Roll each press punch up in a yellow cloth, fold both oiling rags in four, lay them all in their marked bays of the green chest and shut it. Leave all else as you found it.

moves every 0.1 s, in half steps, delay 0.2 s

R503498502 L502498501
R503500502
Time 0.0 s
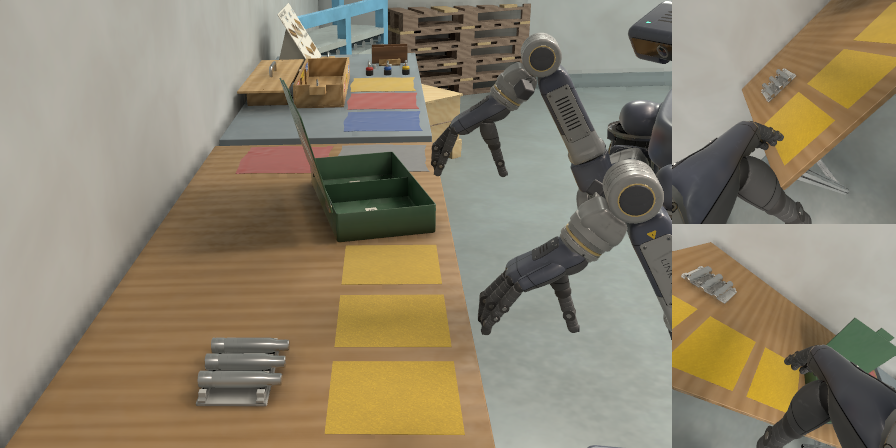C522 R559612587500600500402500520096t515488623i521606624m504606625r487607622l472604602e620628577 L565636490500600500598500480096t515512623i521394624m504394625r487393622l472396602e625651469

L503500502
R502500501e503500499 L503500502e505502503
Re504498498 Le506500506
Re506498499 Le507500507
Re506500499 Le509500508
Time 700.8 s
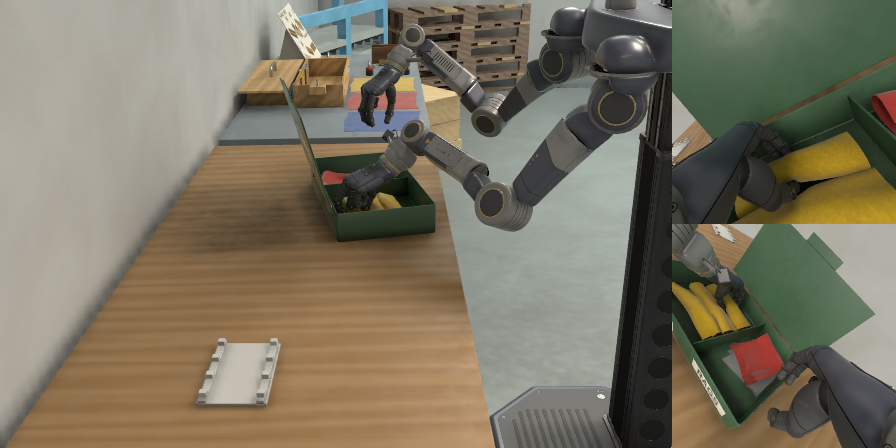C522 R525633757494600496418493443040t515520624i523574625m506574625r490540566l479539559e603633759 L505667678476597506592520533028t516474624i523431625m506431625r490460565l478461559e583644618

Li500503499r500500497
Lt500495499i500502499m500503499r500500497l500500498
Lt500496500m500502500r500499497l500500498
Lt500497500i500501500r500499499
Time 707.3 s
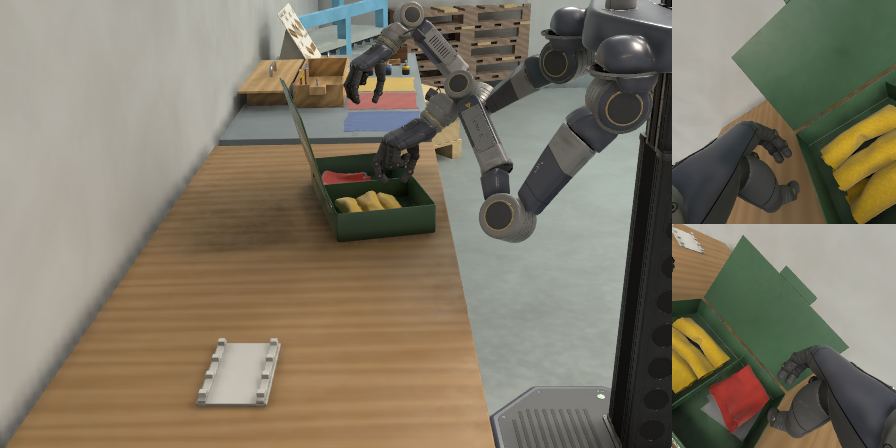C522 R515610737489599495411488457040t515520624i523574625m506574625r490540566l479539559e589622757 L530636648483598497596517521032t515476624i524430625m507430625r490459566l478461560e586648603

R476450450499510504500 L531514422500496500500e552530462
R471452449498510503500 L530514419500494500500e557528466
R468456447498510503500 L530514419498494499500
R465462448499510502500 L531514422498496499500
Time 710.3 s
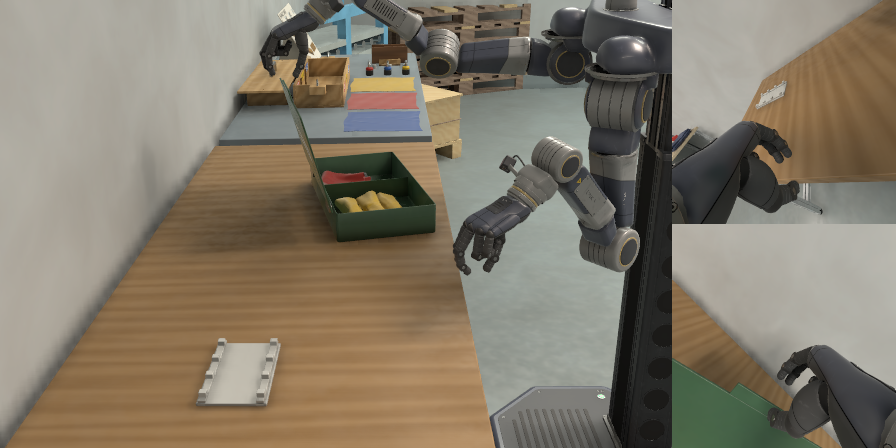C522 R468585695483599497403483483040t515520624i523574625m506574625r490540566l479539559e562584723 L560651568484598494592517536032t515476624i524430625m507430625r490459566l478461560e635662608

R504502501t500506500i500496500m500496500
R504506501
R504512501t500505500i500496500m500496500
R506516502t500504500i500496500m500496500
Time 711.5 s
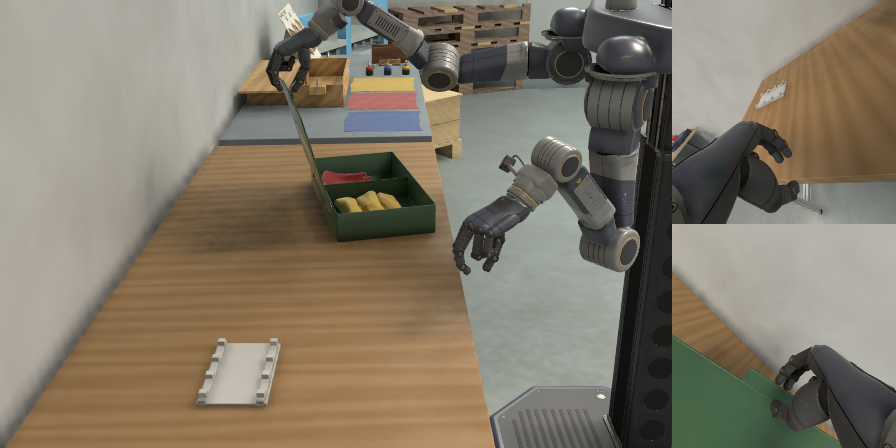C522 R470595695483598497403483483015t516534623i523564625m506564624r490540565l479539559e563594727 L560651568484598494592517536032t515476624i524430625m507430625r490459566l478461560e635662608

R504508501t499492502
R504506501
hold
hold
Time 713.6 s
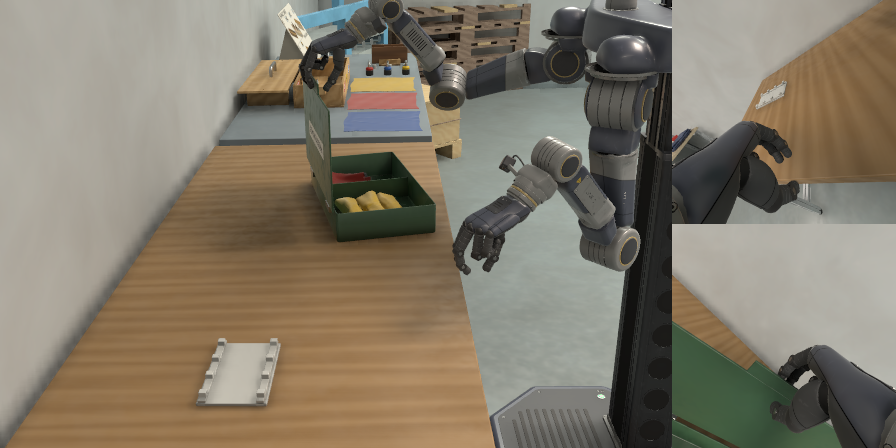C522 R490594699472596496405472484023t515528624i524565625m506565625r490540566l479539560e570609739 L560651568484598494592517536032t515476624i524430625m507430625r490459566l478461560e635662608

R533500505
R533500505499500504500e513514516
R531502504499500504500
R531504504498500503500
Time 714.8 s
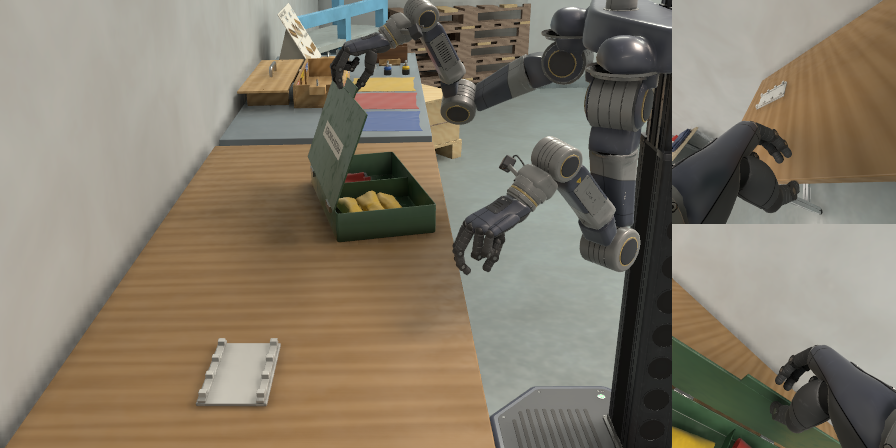C522 R506596701464593494408464484023t515527624i523565625m506565625r490540566l479539560e579620745 L560651568484598494592517536032t515476624i524430625m507430625r490459566l478461560e635662608

Rt500501500
hold
R503498499
hold
Rt500502500
R507500500501500503500
R516504501
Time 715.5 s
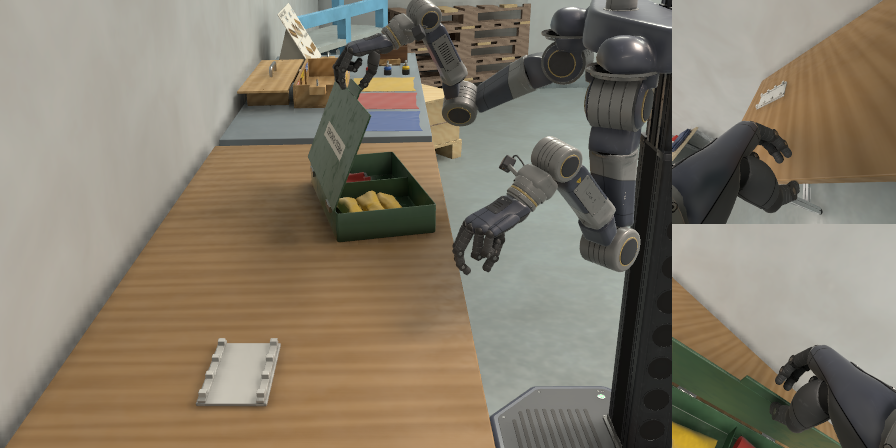C522 R507596702464593494408463484023t515528625i523565625m506565625r490540566l479539560e579620746 L560651568484598494592517536032t515476624i524430625m507430625r490459566l478461560e635662608

R522508503499502504500
R527510503
R533512505499500504500
R536516507498498506500
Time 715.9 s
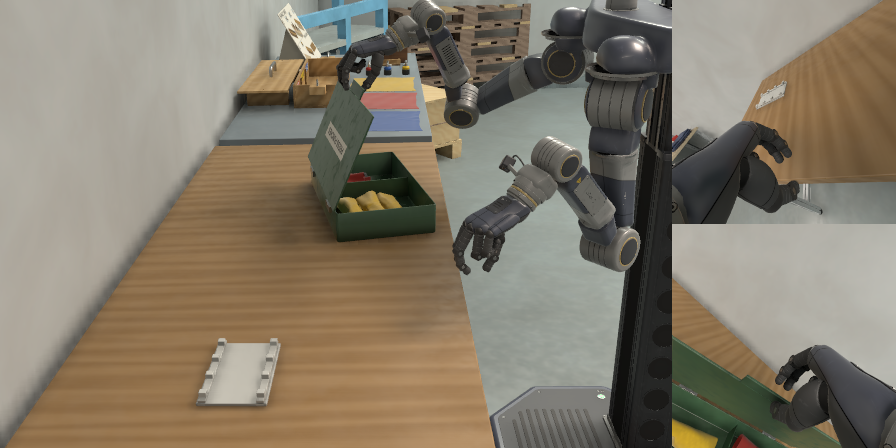C522 R510598702461592494409461485022t515529625i523565625m506565625r490540566l479539560e582624746 L560651568484598494592517536032t515476624i524430625m507430625r490459566l478461560e635662608

R536518507498500506500
R535520505498500506500
R535522505499500504500e534532506
R535522505499500504500
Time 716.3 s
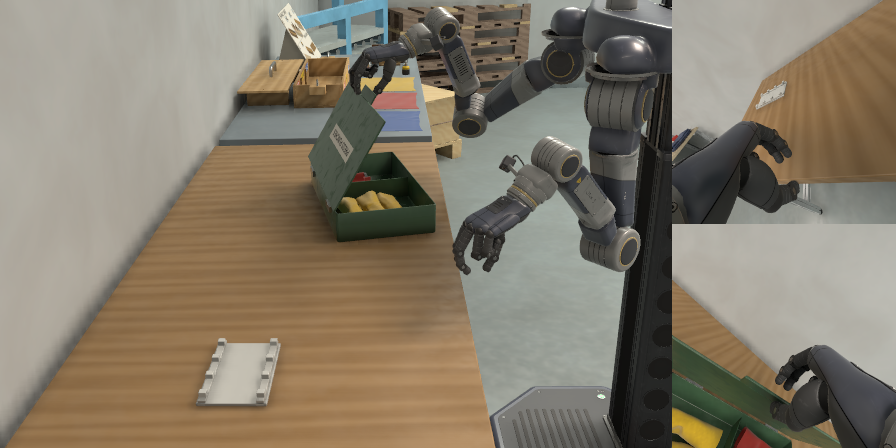C522 R517601703457590493411457485022t515528625i523565625m506565625r490540566l479539560e589632747 L560651568484598494592517536032t515476624i524430625m507430625r490459566l478461560e635662608

R533524505498500506500
R531526504498500506500
R531526504501500506500t500501499
R530528506501500506500
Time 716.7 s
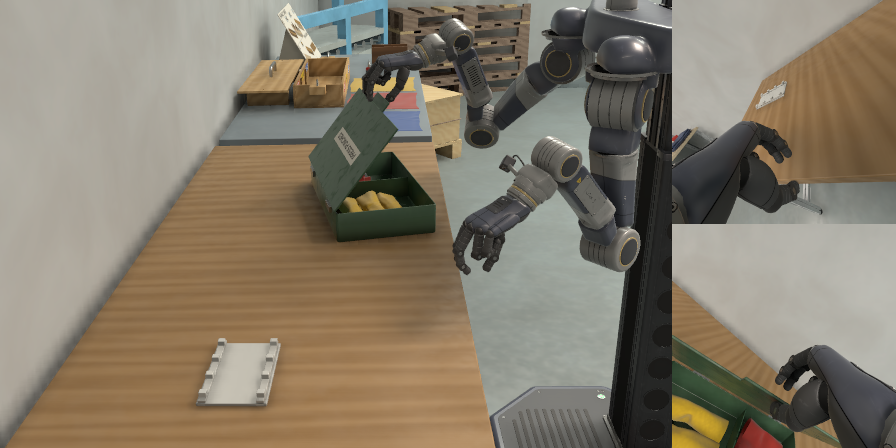C522 R524607705453588492413453486022t515528625i523565625m506565625r490540566l479539560e598640747 L560651568484598494592517536032t515476624i524430625m507430625r490459566l478461560e635662608

R530528506498500506500
R528528504498500506500
R527530503498500506500
R527532503498500506500
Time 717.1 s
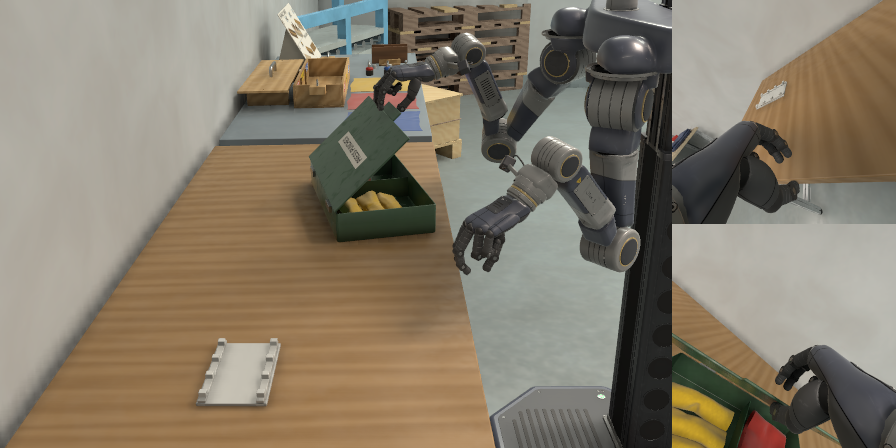C522 R531614706449585491416448486023t515527624i523565625m506565625r490540566l479539560e609650742 L560651568484598494592517536032t515476624i524430625m507430625r490459566l478461560e635662608

R527532503500498507500t501503500
R524532504501500506500
R522534503499500504500
R522536503498500506500
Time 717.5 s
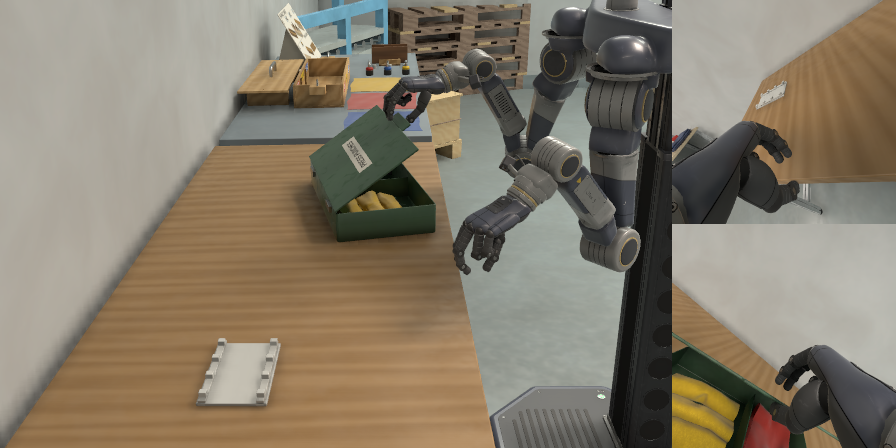C522 R535620707445583491418444486023t515527624i523565625m506565625r490540566l479539560e624658731 L560651568484598494592517536032t515476624i524430625m507430625r490459566l478461560e635662608

R521536502498500506500t500503499
R518534502498500506500
R518536502498500506500
R518538502500500507500t500503500
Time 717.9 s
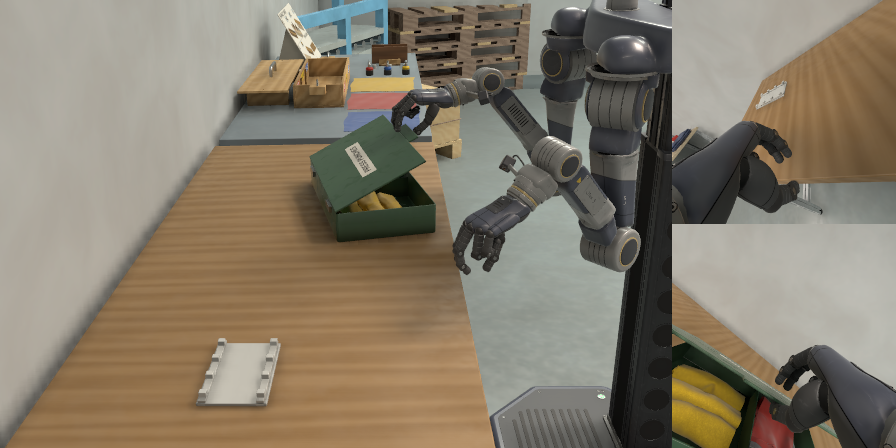C522 R539628707441580490421441487023t515528624i523565625m506565625r490540566l479539560e639662710 L560651568484598494592517536032t515476624i524430625m507430625r490459566l478461560e635662608

R515538503500500507500
R513536502499500504500e532476420
R511534502499500504500
R509532501499500504500
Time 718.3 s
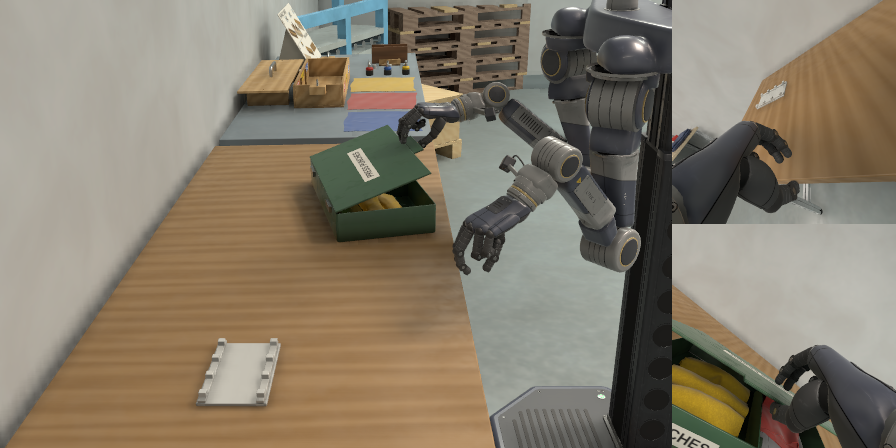C522 R542636708437577489424436487022t515528625i523565625m506565625r490540566l479539560e649658689 L560651568484598494592517536032t515476624i524430625m507430625r490459566l478461560e635662608

R507528500499500504500
R506522502499500504500
R504516501
R504514501499500502500
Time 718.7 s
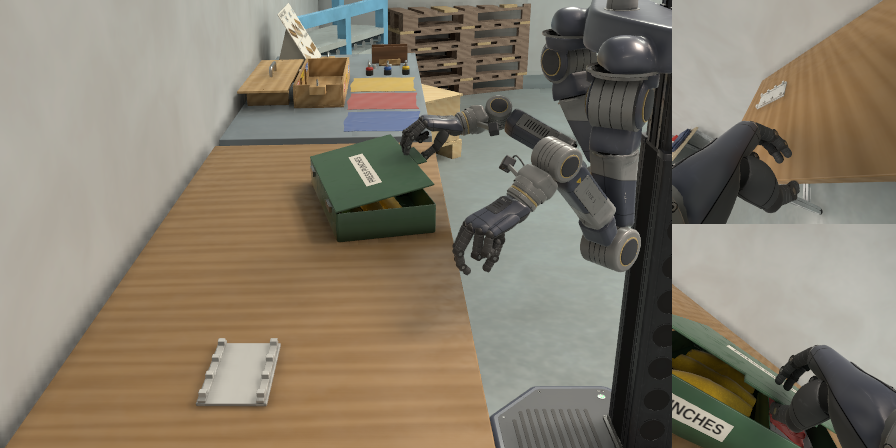C522 R544643708435575489426434488022t515528625i523565625m506565625r490540566l479539560e654654680 L560651568484598494592517536032t515476624i524430625m507430625r490459566l478461560e635662608

hold
hold
hold
Rt501504499e494500494
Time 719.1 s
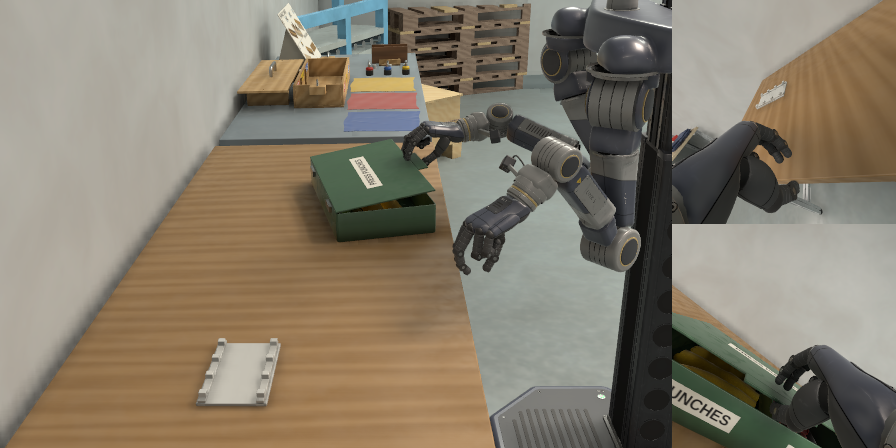C522 R544645708434574489427433488023t515528625i523565625m506565625r490540566l479539560e655653679 L560651568484598494592517536032t515476624i524430625m507430625r490459566l478461560e635662608

Re488496485
Re485494480
Re485494480
R503502499
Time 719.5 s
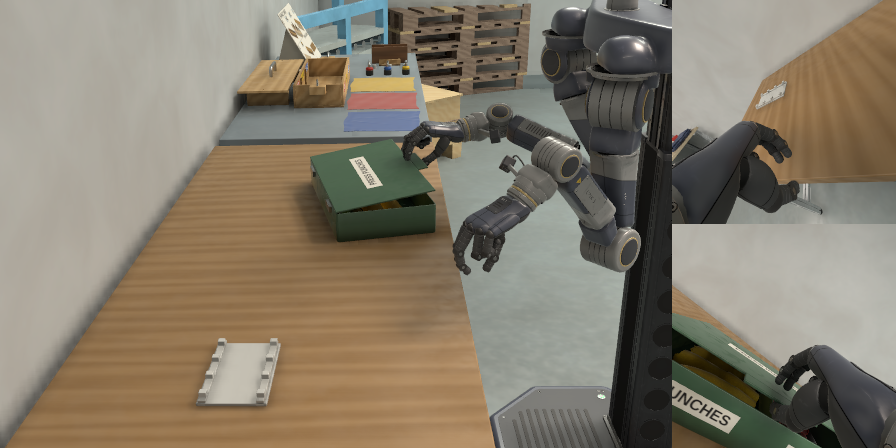C522 R544645708434574489427433488022t515528624i523565625m506565625r490540566l479539560e653653676 L560651568484598494592517536032t515476624i524430625m507430625r490459566l478461560e635662608

R504506501501500503500
R504512501
R504516501
R504516501499500502500
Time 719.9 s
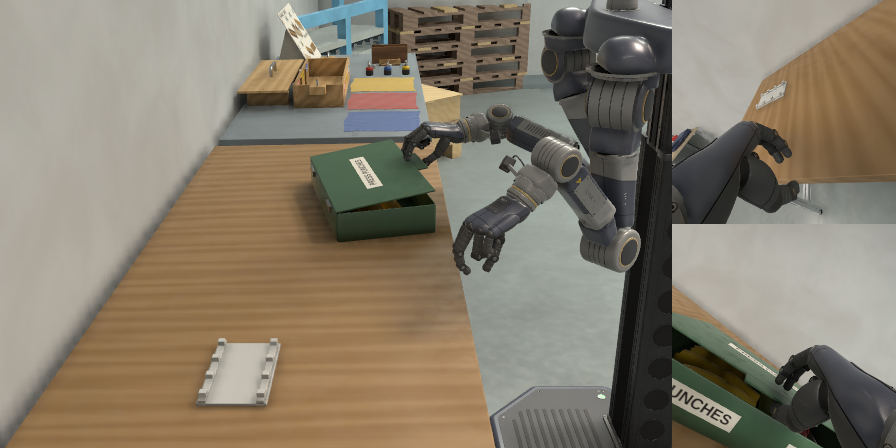C522 R544646708433573489428432488022t515529624i523565625m506565625r490540566l479539560e653651674 L560651568484598494592517536032t515476624i524430625m507430625r490459566l478461560e635662608

R504516501499500504500e502492487
R504514501e497490483
R503514499t500502499e494492487
R502510501499500502500e497494491
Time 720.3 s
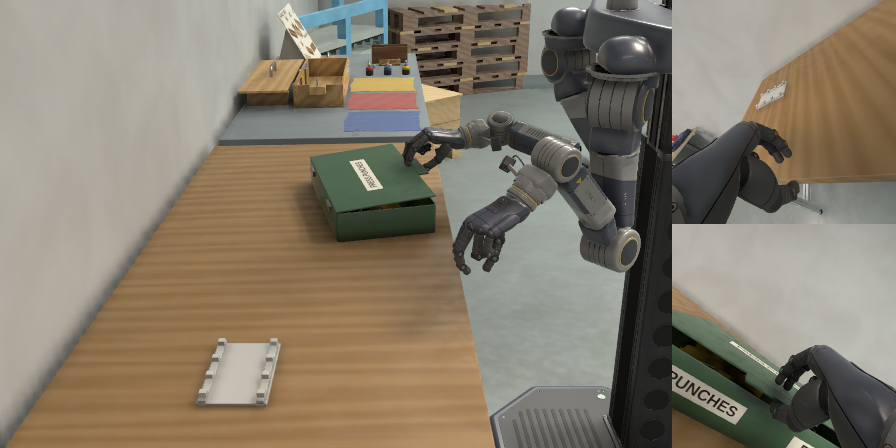C522 R545650708431572489429430488022t515529624i523565625m506565625r490540566l479539560e654650671 L560651568484598494592517536032t515476624i524430625m507430625r490459566l478461560e635662608

R502508501t500502500
R503508499
R503506499
hold
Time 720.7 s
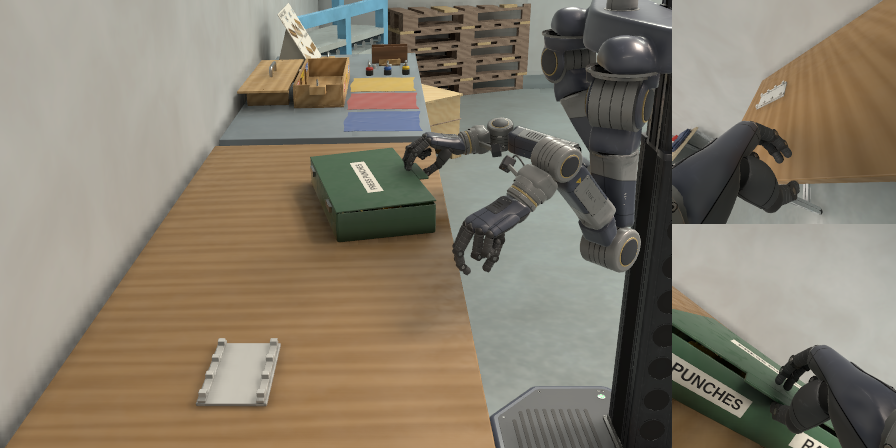C522 R545653708431571488430430488023t515528624i523565625m506565625r490540566l479539560e653649669 L560651568484598494592517536032t515476624i524430625m507430625r490459566l478461560e635662608

R502500501501500503500
hold
R502498501500500500500
hold
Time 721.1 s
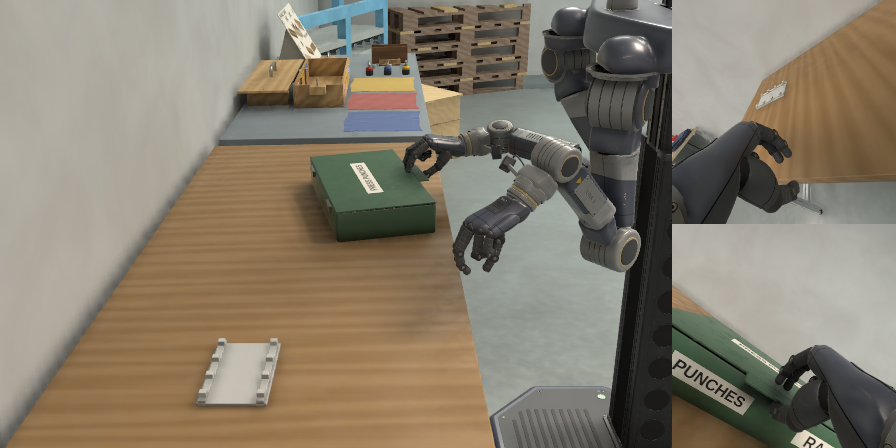C522 R545654708430570488431429488023t515528625i523565625m506565625r490540566l479539560e654648669 L560651568484598494592517536032t515476624i524430625m507430625r490459566l478461560e635662608

Rt501504499
Rt501500499i500504500m500504500
R504498501t501490499i500512500m500513500e494498494
R507500500t500479499i500520500m500520500e492494487
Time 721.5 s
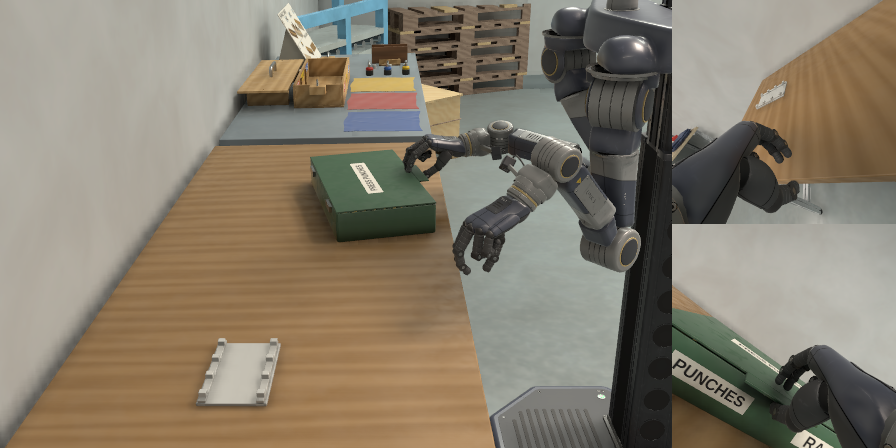C522 R545653708430571489430429488024t515527624i523566625m506566625r490540566l479539560e654648669 L560651568484598494592517536032t515476624i524430625m507430625r490459566l478461560e635662608

R509502501t500475499i500519500m500519500e495494489
R509502504t499485500i500512500e498496496
R510500507499500497500t499495500e497500501
R511498509501500496500e497502501
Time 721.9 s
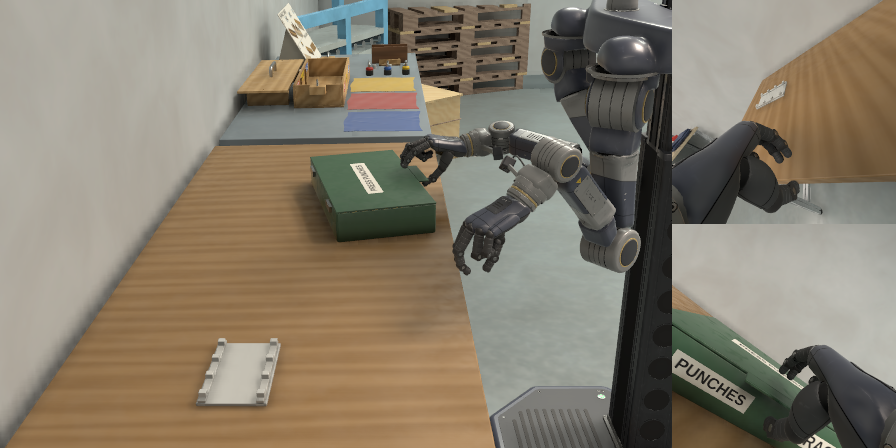C522 R546654708430571489430429488070t515503624i524588625m506588625r490540566l479539560e653647667 L560651568484598494592517536032t515476624i524430625m507430625r490459566l478461560e635662608

R511498509
R511498509499500497500
R512498508499500497500
R512498508499500497500
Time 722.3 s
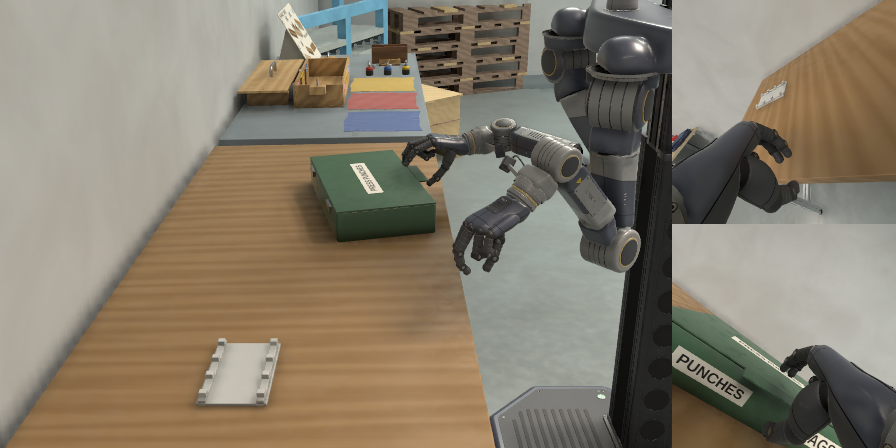C522 R548654710432572489429431488070t515504624i524589625m506589625r490540566l479539560e652648667 L560651568484598494592517536032t515476624i524430625m507430625r490459566l478461560e635662608

R508498506501500498500
R507498507501500498500
R506498506
R507498504501500498500
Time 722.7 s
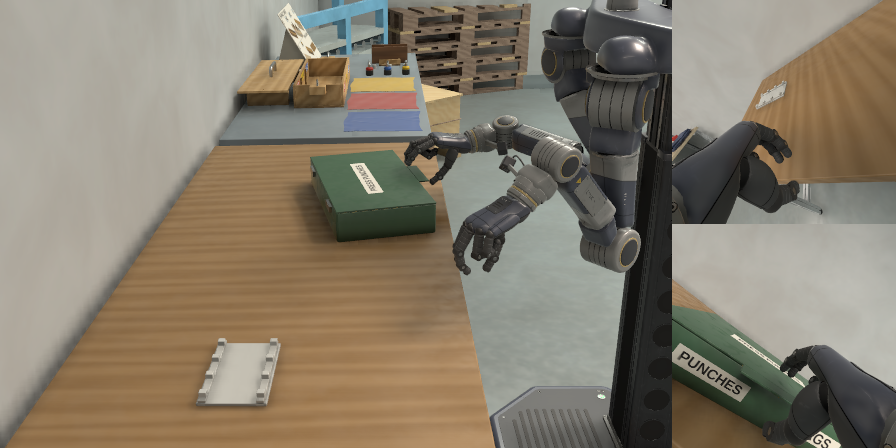C522 R550653712433574489427432488070t515504624i524589625m506589625r490540566l479539560e652648668 L560651568484598494592517536032t515476624i524430625m507430625r490459566l478461560e635662608

hold
hold
hold
R504494508499500497500t500495500i500505500m500505500 Lt500509500i500492500m500492500
R507488514499502494500 Lt500517500i500483500m500483500
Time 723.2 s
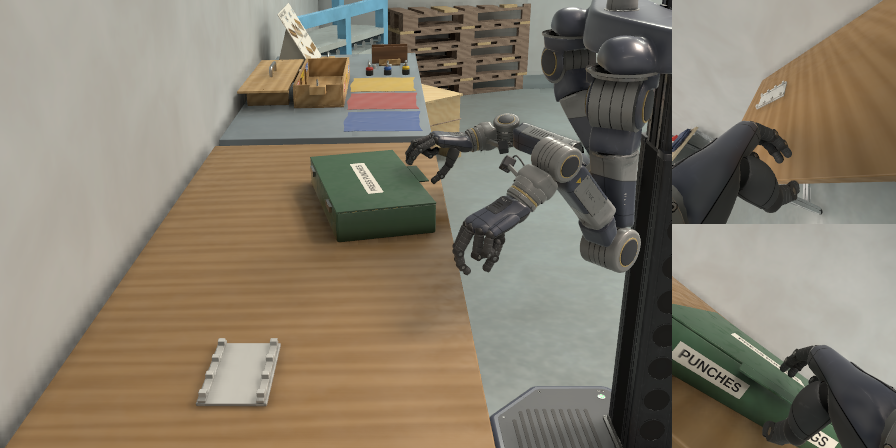C522 R550653712434574489427433487070t515504624i524589625m506589625r490540566l479539560e652648668 L560651568484598494592517536032t515476624i524430625m507430625r490459566l478461560e635662608

R512480522500504493500 Lt500522500i500478500m500478500
R514472529501506491500
R517466536501508488500
R519460539500508486500 Lt500503500i500498500
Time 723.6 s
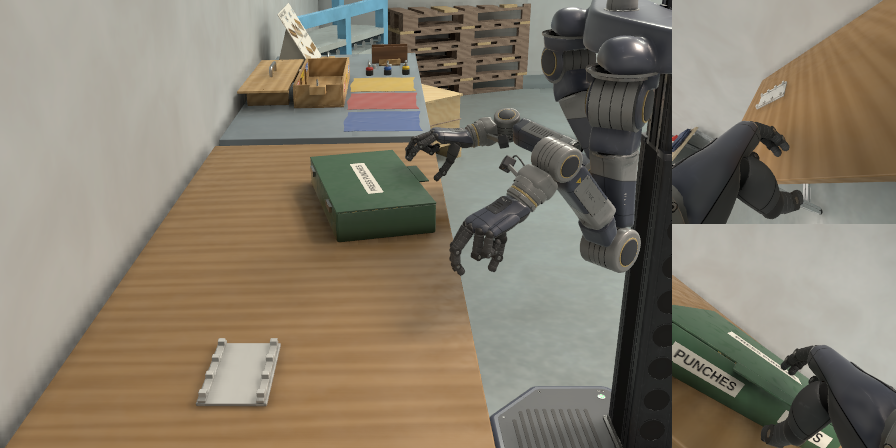C522 R552650716437577491424436489080t515499624i524594625m507594625r490540566l479539560e650651671 L560651568484598494592517536071t515495624i524410625m507410625r490459566l478461560e635662608

R522458543501510484500
R520458545501510484500
R520456545501510484500
R522456546501510484500
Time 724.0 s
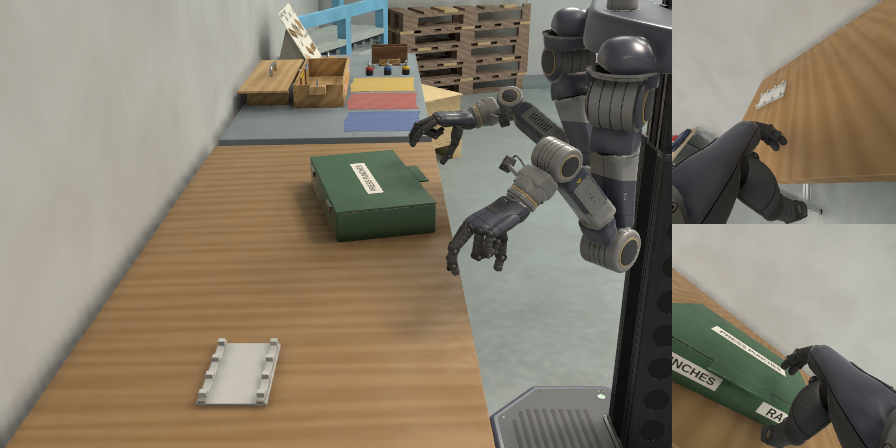C522 R556642724446584495416445494080t515499624i524594625m507594625r490540566l479539560e644658686 L560651568484598494592517536080t515501624i524406625m507406625r490459566l478461560e635662608

R522458543500508486500
R518460541500508486500
R517464536500508486500
R515468532501506488500
